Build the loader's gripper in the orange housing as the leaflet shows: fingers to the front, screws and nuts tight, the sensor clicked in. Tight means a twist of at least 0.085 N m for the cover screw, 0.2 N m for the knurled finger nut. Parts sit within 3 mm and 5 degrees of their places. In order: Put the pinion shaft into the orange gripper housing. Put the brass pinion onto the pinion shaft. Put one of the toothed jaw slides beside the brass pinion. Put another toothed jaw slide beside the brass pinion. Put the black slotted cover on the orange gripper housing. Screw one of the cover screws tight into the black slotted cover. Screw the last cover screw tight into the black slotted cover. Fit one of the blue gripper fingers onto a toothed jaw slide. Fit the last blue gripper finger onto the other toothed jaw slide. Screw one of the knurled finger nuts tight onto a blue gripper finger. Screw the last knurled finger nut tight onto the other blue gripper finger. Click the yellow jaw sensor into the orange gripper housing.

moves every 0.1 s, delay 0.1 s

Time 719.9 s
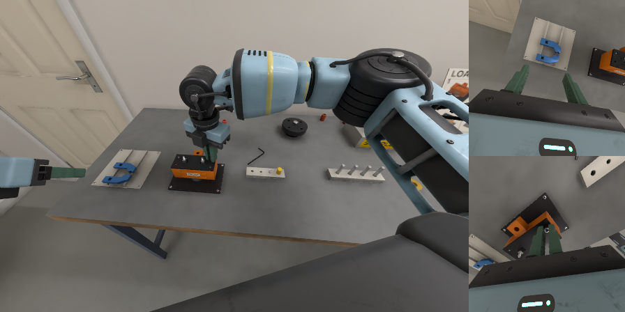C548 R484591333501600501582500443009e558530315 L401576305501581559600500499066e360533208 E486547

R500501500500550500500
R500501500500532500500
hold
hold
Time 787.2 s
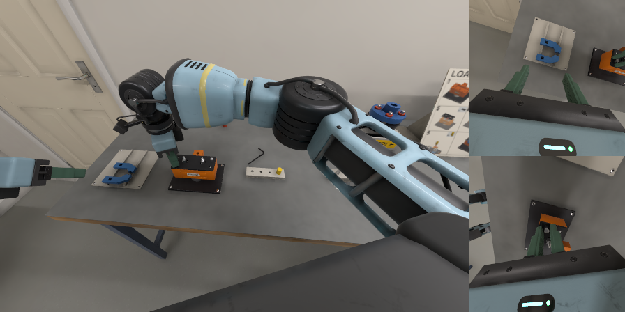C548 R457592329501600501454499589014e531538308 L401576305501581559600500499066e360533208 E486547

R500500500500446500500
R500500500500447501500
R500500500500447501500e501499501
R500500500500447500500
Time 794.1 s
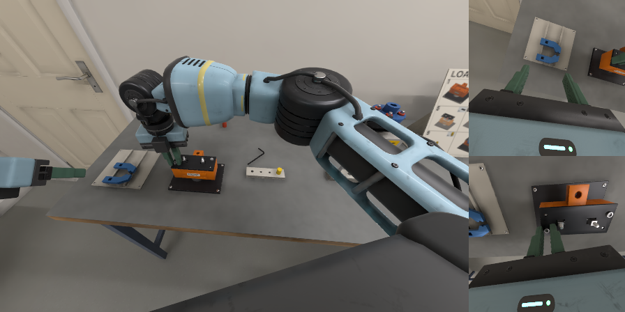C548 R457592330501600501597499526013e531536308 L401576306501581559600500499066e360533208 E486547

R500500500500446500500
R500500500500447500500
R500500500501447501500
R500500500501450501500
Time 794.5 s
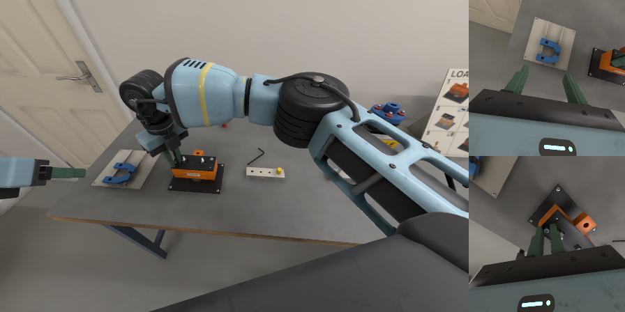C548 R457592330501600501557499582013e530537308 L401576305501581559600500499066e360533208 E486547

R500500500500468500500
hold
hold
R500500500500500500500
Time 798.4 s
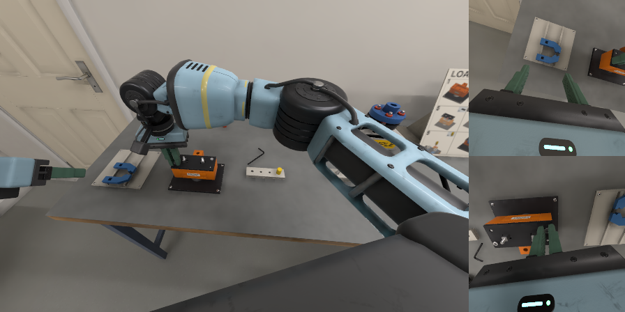C548 R457592330500600501400500504008e531539309 L401576305501581559600500499066e360533208 E486547

R500500501500553500500
R500500501500554500500
R500500501500554500500
R499500501500553499500
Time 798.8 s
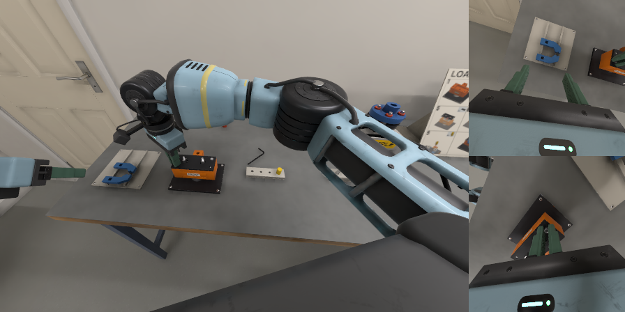C548 R457592330501600501440500580008e531538309 L401576305501581559600500499066e360533208 E486547

R499500501500553499500
R499500501500550500500
R499500501500532500500
R499500501500512500500
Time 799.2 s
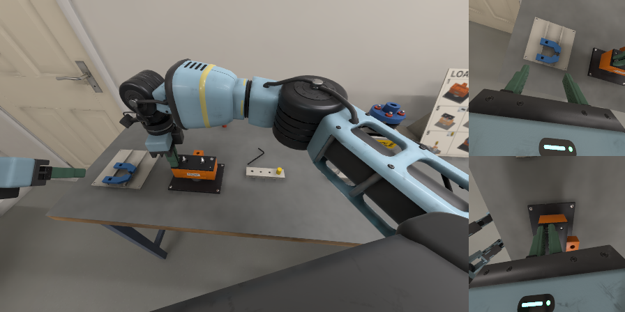C548 R457592330501600501503499600008e530538308 L401576306501581559600500499066e360533208 E486547

hold
hold
R499500501500521500500
R499500501500543500500
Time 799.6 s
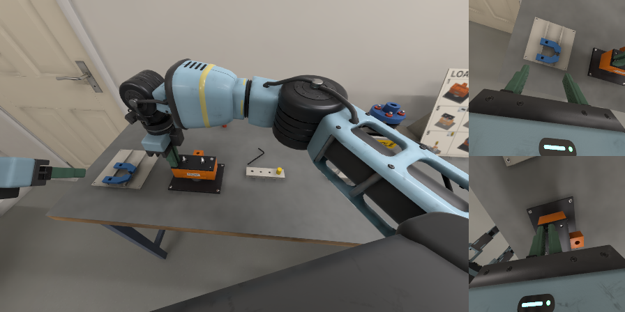C548 R457592330501600500517499599008e530537308 L401576306501581559600500499066e360533208 E486547

R499500501500553500500
R499500501500554500500
R499500501500553500500e501492499
R499500501500553499500
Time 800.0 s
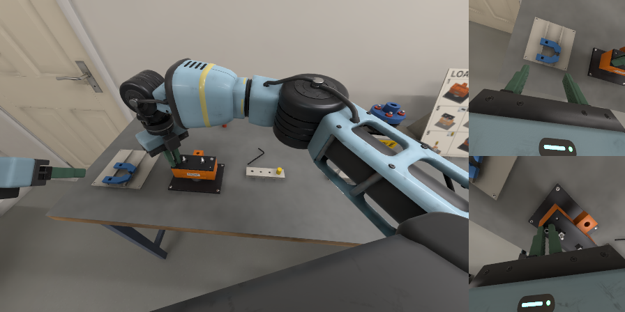C548 R457592330501600500574499567008e530537308 L401576305501581559600500499066e360533208 E486547

R500500501500554499500
R500500501501554500500
R500500501501553500500
R500500501500553499500
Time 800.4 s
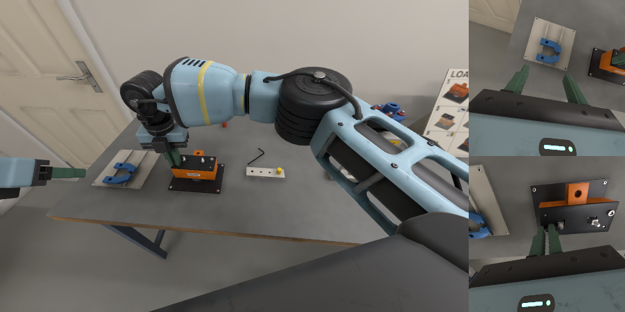C548 R457592330500600501599500484008e531534308 L401576306501581559600500499066e360533208 E486547

R499500501499554499500
R500500501500554499500
R500500501500554500500
R500500501500550500500
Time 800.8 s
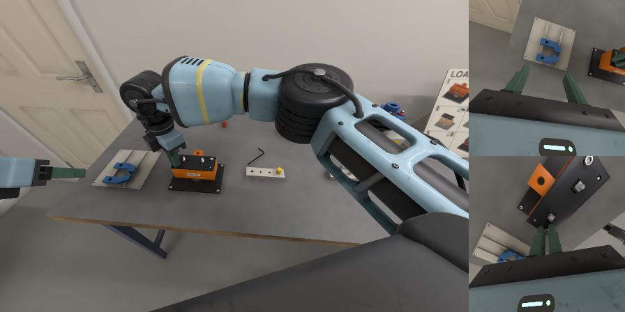C548 R457592330501600501558500419008e530533308 L401576306501581559600500499066e360533208 E486547

R500500501500531500500
R499500501500512500500
hold
hold
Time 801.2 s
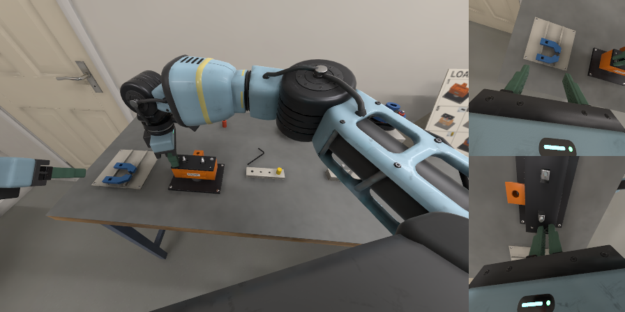C548 R457592330501600501523500403008e530532308 L401576306501581559600500499066e360533208 E486547

R500500501500499500510
R500500501500499500505
R500500500500496500500
R499500499501478500500
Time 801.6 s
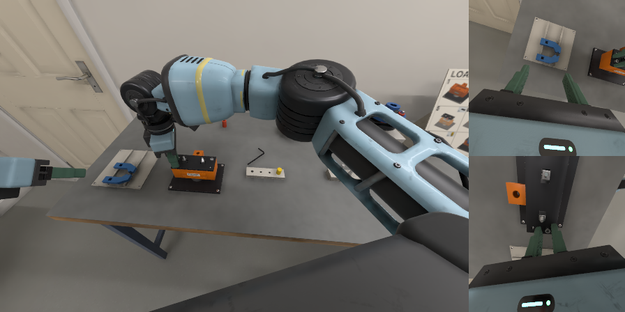C548 R457592330501600501524500403013e530532307 L401576306501581559600500499066e360533208 E486547

R500500499501458500500
R500501500500448500500
R500501501500446501500
R500500500500446501500
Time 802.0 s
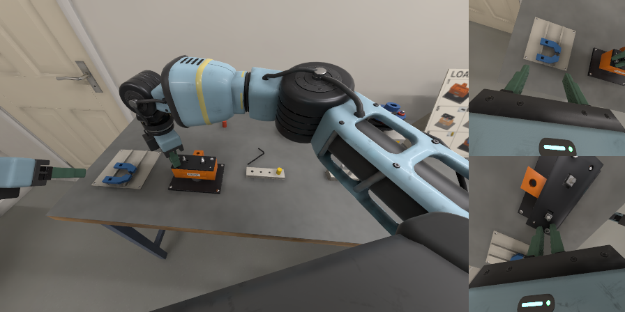C548 R457592330501600501575500434013e530534308 L401576306501581559600500499066e360533208 E486547

R500499500500447500500
R500500500500447500500
R499500499500447501500
R500500500501446501500
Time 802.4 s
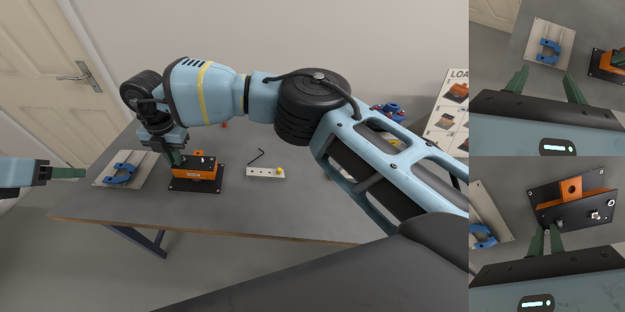C548 R457592330501600500600499507013e530536308 L401576306501581559600500499066e360533208 E486547

R500500500501446501500
R500500500500447500500
R500500500500447500500
R500500500501447501500
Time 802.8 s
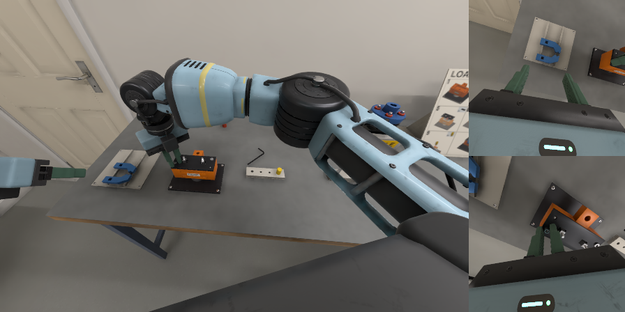C548 R457592330501600501565499576013e530537308 L401576306501581559600500499066e360533208 E486547

R500500500501450501500
R500500500500468500500
hold
R500500500
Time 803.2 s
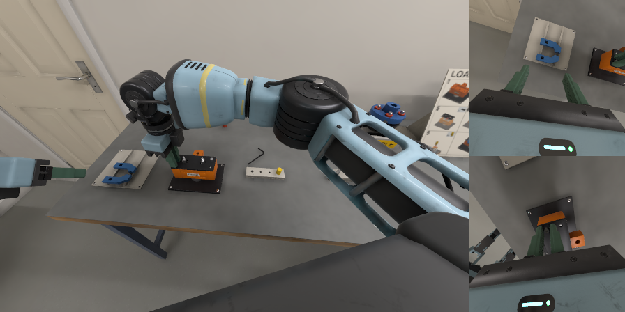C548 R457592330501600501513499599013e530538308 L401576306501581559600500499066e360533208 E486547

R500500500500500500500
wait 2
R500500500500478500500
R500500500500456500500
R500500500500448501500
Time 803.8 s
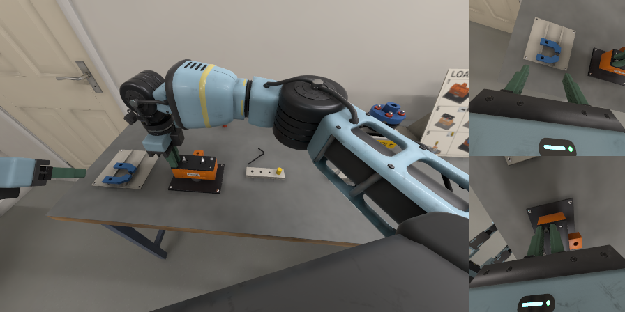C548 R457592330501600501491499600013e530538308 L401576306501581559600500499066e360533208 E486547

R500500500500447501500
R501500500501446500500
R500500500501446500500
R500500500500447500500
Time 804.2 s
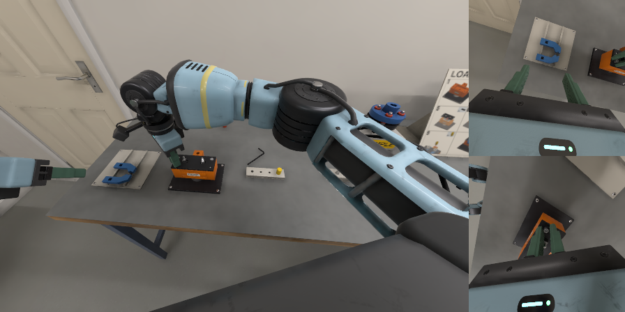C548 R457592330501600501423500564013e531539308 L401576306501581559600500499066e360533208 E486547

R500500500500447500500
R500500500500447501500
R500500500500447501500
R500500500500446500500
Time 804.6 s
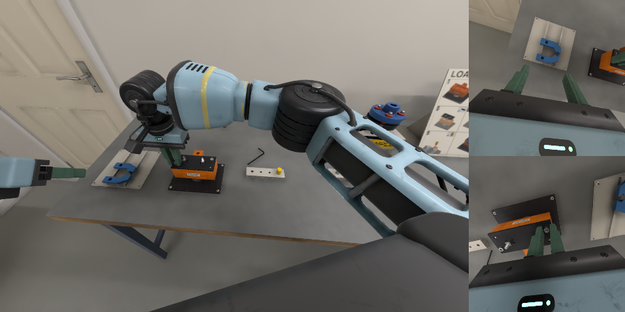C548 R457592330500600501400501491013e531540309 L401576306501581559600500499066e360533208 E486547

R500500500501446500500
R500500500501447500500
R500500500500450500500
R500500500500468500500
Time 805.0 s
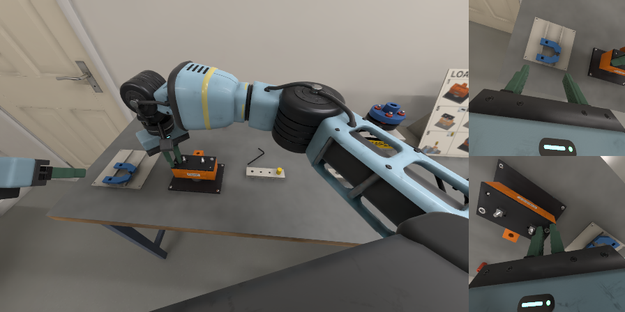C548 R457592330501600501436501423013e531540309 L401576306501581559600500499066e360533208 E486547

hold
hold
hold
R500500500500500500487
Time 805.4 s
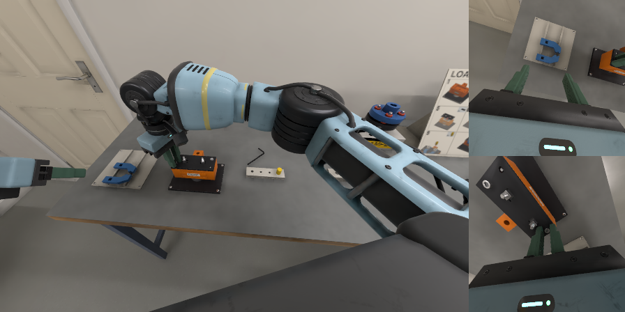C548 R457592330501600501451501413013e531540309 L401576306501581559600500499066e360533208 E486547

hold
hold
hold
R500500501500512500500
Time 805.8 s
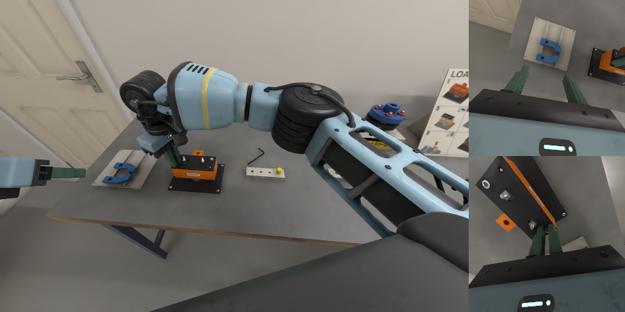C548 R457592330501600501452501412009e531540309 L401576306501581559600500499066e360533208 E486547

R500500501500533500500
R500500501500548500500e501494500
R500500501500553500500
R500500501500554500500
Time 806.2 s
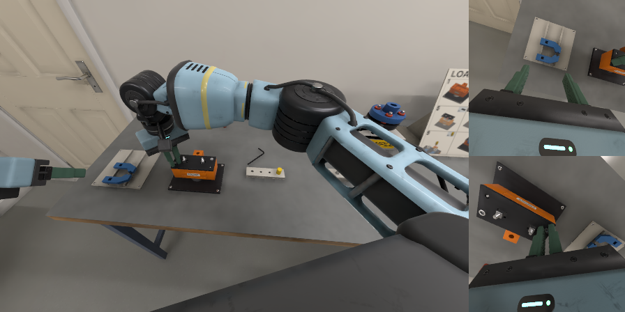C548 R457592330501600501410501456009e531538309 L401576305501581559600500499066e360533208 E486547

R500500501499554500500
R500500501499553500500
R500500500500553499500
R500500500500554499500
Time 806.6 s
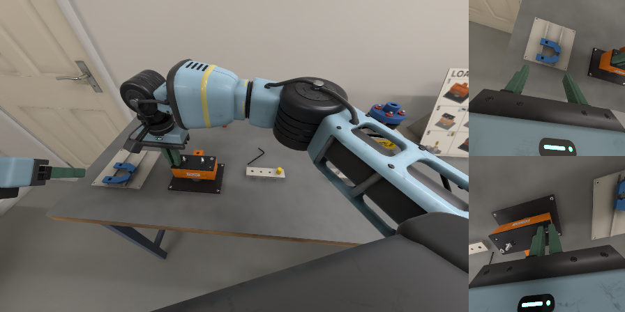C548 R457592330501600501403500523009e531538309 L401576305501581559600500499066e360533208 E486547

R500500501500554500500
R500500501500553500500
R500500501500553500500
R500500501500553500500
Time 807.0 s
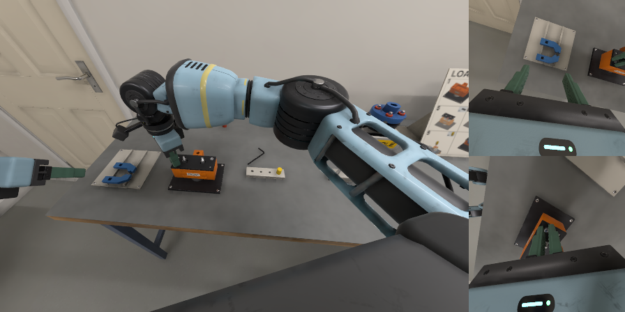C548 R457592330501600501457499590009e531537309 L401576305501581559600500499066e360533208 E486547

R500500501500554500500
R500500501500542500500
R499500501500521500500
hold
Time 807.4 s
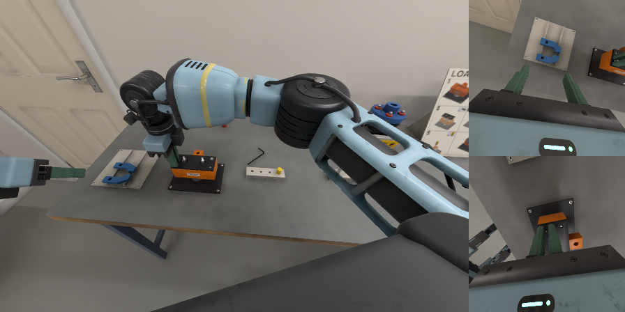C548 R457592330500600501512499599009e531537309 L401576305501581559600500499066e360533208 E486547

hold
R500500501500521500500
R500500501499543500500
R499500501499553500500
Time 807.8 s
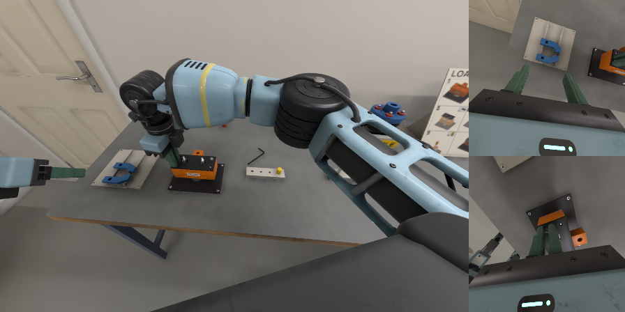C548 R457592329501600501534499594009e531537308 L401576305501581559600500499066e360533208 E486547

R499500501500554499500
R499500501500553499500
R500500501500553500500
R500500501500554500500
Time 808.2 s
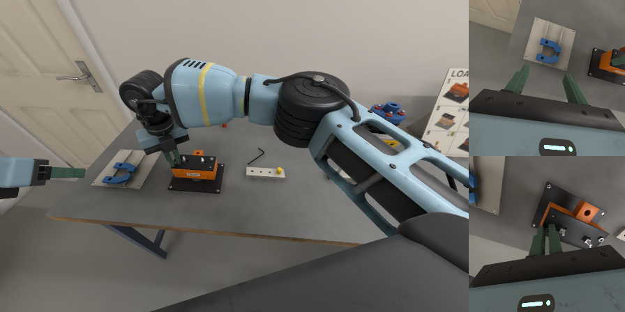C548 R457592330501600501594499533009e531536308 L401576305501581559600500499066e360533208 E486547

R500500500500554499500
R500500500500554499500
R499500500500554500500
R499500500500554500500
